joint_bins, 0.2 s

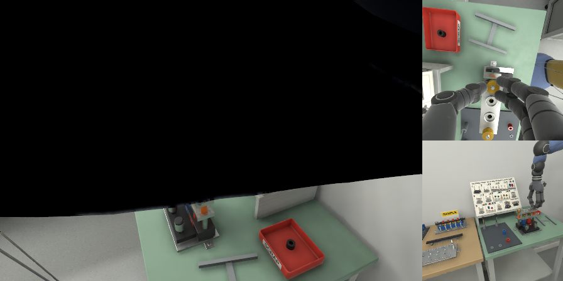R joints 129 59 -130 131 -74 11 -4, 564 -359 1021, 0 1 -100, -95 32 0, 14, tips 0 -22 176, 15 16 178, -15 14 177. Torso joints 704. Camera 284 -696 1435, 57 63 -53, 73 -68 -2

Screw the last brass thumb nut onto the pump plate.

127 130 130 129 127 127 201 1 128 128 128 128 128 128 128 128 128 128
